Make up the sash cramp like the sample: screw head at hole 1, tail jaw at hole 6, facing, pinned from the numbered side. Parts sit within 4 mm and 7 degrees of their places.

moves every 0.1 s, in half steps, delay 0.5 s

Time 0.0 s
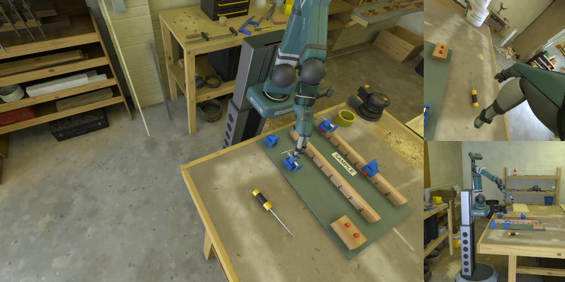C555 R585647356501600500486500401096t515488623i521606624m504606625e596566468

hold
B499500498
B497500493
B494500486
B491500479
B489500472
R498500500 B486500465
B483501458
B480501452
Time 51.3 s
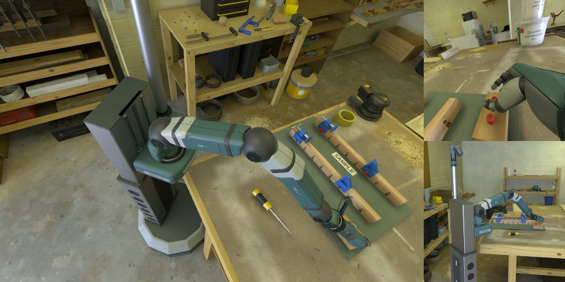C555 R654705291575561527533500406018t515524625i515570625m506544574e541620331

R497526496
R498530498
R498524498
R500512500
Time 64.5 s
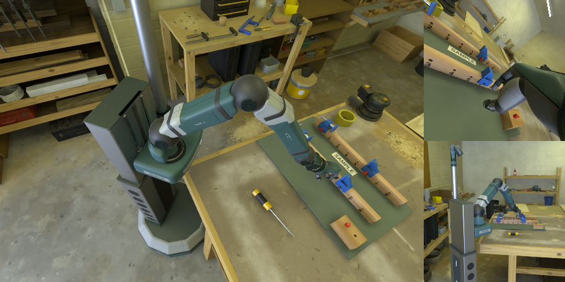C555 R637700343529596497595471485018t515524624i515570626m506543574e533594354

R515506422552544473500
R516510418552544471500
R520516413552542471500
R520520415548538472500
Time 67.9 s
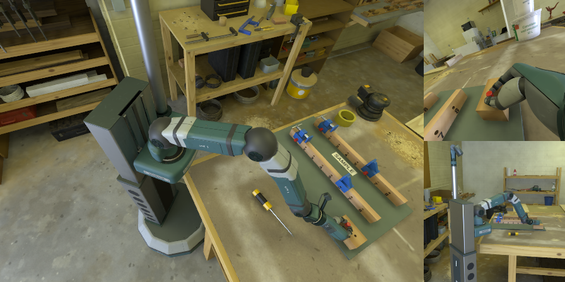C555 R648712300584547528531500405005t515530625i516558626m506543574e543621333

Rm500500497
R500496500
R500480500m500500497
R500462500
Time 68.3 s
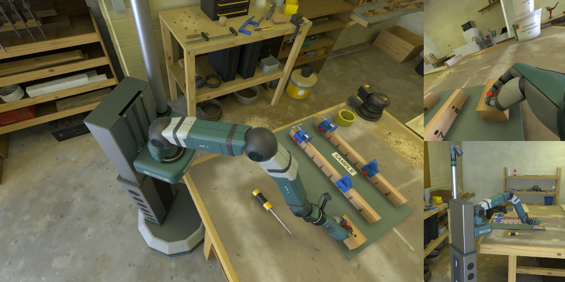C555 R648712300584547528531500405004t515532624i517557625m506544570e543621333

R500446500m500500497
R500442500498500500500
R499444506489494506500
R498452513476486514500m500501499
R499468520464478524500
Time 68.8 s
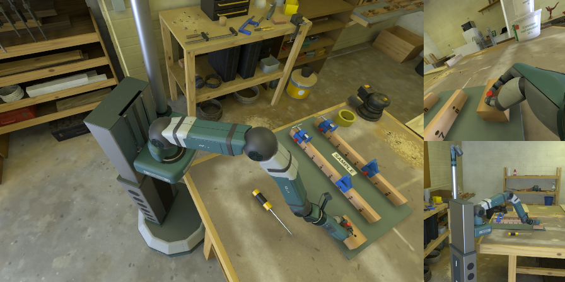C555 R648709300584547528531500405004t515532624i517557625m507544566e542618334

R500484524452472530500
R498498527447466533500
R497504529447464533500
R497504529448462531500
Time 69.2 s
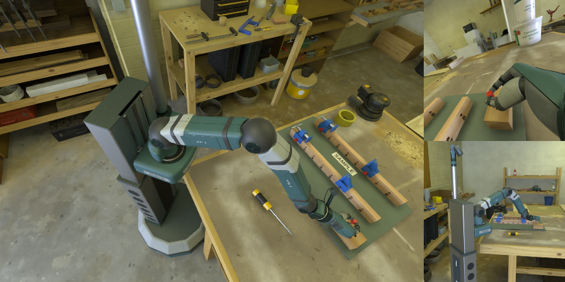C555 R648698301581551528534496406004t515532624i517557625m507544564e538609336

R499506529448460531500
R499510529448460531500
R498510527450458529500
R498510525450456529500
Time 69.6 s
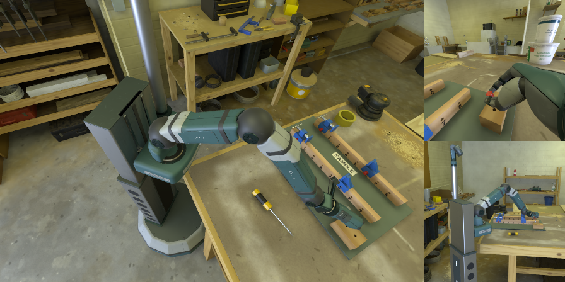C555 R647696306561576521556476421005t515532624i517557625m507545563e536604338

R498512525450456529500
R498512525452454526500
R498512525451454524500
R496514525453452524500
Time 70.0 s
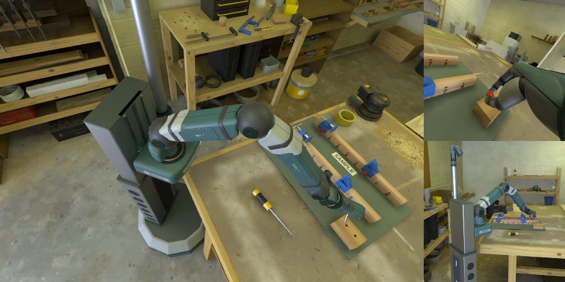C555 R645699311538592503582468452005t515532624i517557625m507545563e536603341

R496516523454452526500
R496514523455450524500
R496516523455448522500
R493516521455448522500
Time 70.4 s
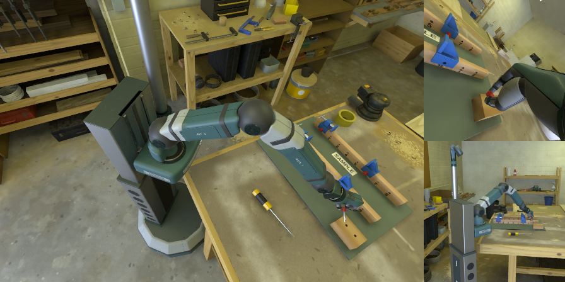C555 R645701315522595478597476493005t515532624i517557625m507545563e538603344

R493516521457448522500t502511497
R493516521457446522500
R491516520457446522500
R491518518459444519500
